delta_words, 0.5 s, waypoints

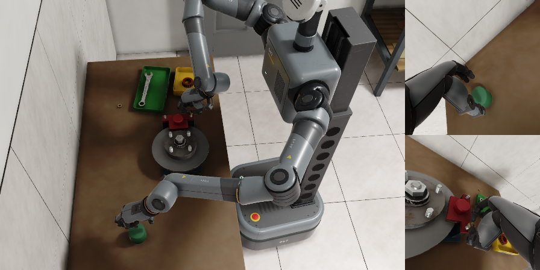R -39 1320 1105, 1 100 1, -95 0 33, 5, tips 17 30 107, 25 58 109, 6 45 64, -14 43 56. L -211 1331 636, 1 100 0, 100 -1 1, 75, tips 17 -1 124, 28 -93 125, 6 -92 125, -13 -40 67. Base. Camera 1426, 1 80 60, 100 -1 0

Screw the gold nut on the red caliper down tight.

R right 0 tipaway 0 close 5t502508498i499491494m500500500r500500500 L left 5 down 4 near 12 tipnear 1 ccw 4 open 1t500500500i500499500m500500500r500500500 B500500500
